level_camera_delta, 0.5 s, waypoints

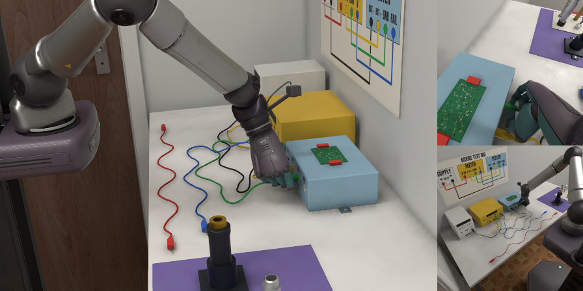R 122 575 1172, 38 83 40, 6 41 -91, 0, tips 14 38 104, 18 59 107, 6 45 63, -10 43 56, -22 42 51. Base. Camera 608, -3 38 93, 100 7 0

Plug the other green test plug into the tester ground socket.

R498500498500500500500t501503498i500496498m500500500r500500500l500500501 B500500500
